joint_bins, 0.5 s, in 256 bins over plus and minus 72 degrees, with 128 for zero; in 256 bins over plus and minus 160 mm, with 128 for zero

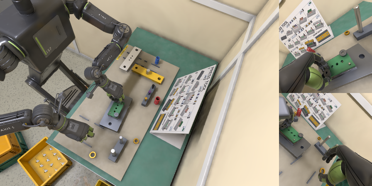R joints 107 77 -112 124 67 -54 41, 441 -286 165, -1 0 -100, 97 25 -1, 37, tips 15 20 125, 24 73 126, 6 72 125, -10 40 66, -21 39 60. L joints 73 8 -89 100 36 -99 100, 462 -43 89, 0 0 -100, -98 -21 0, 17, tips 15 -31 124, 24 -64 126, 6 -62 126, -10 -43 56, -22 -42 51. Torso joints 469. Base. Camera 719 -380 972, -16 44 -88, 89 46 7

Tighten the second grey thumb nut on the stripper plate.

128 128 128 128 128 128 128 98 128 128 128 128 128 128 128 128 128 128 128 128 128 128 128 133 145 124 137 135 170 81 7 128 128 128 128 128 128 128 128 128 128 128 128 128 128 128 129 128 128 128
